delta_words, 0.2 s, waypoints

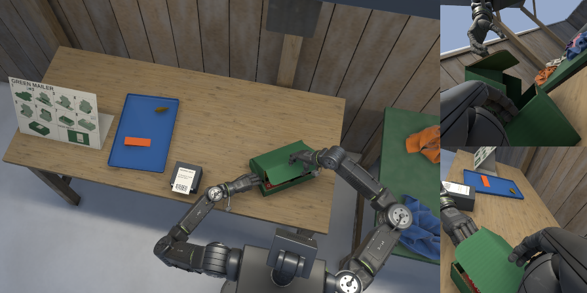R 269 1556 638, -21 96 -21, -66 2 75, 46, tips 12 10 104, 18 67 106, 4 71 105, -10 69 102, -23 70 92. L 110 1723 627, 61 74 28, -70 67 -24, 44, tips 13 -11 104, 17 -68 105, 4 -68 105, -11 -68 103, -23 -70 92. Base. Camera 2594, -2 90 43, 100 2 0

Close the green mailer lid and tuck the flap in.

R left 36 down 18 away 33 tipnear 4 ccw 6 tipleft 4 close 3t500502500i500499500m500497500r500499500l500500500 L right 1 down 8 near 1 tipnear 1 tipleft 1 close 15t500500500i500500500m500525493r500500500l500500500 B500500500
